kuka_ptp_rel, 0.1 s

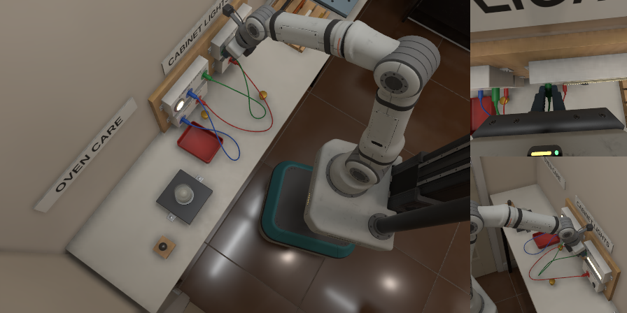R joints 24 13 106 5 36 -10, 579 -223 159, 42 -13 -90, -31 -95 0, 13. Torso joints 411. Base. Camera 440 406 1036, 2 -32 -95, -96 -26 6

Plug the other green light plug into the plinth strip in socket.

GRIP(23.9)
